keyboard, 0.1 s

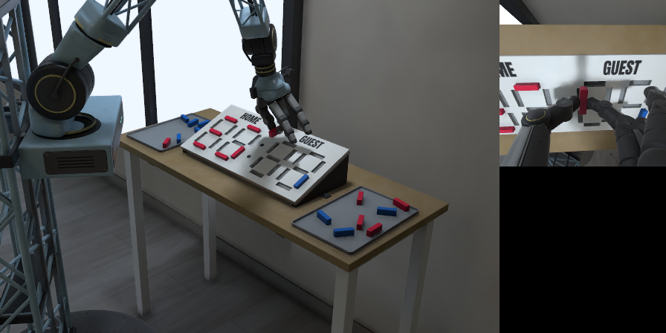R 85 672 1710, 18 98 12, 63 -3 -78, 10, tips 0 -17 176, 30 111 168, 0 17 178, -30 110 168. Base. Camera 822, 0 43 90, 100 -1 0

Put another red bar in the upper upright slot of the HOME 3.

> a17 f3 w15 x10
